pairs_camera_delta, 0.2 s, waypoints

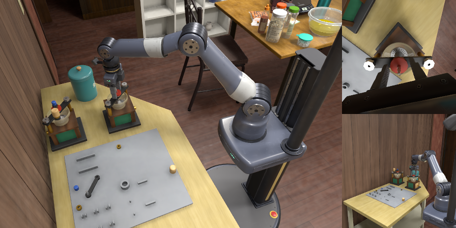R -246 -100 1222, 0 70 71, 15 -70 69, 51. Base. Camera 977, -1 -70 -71

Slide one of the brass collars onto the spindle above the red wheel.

position x=+1 y=-13 z=-14 rotation rx=+0.0 ry=+0.0 rz=+0.1 | base forward=+0 left=+0 turn_left=+0.0
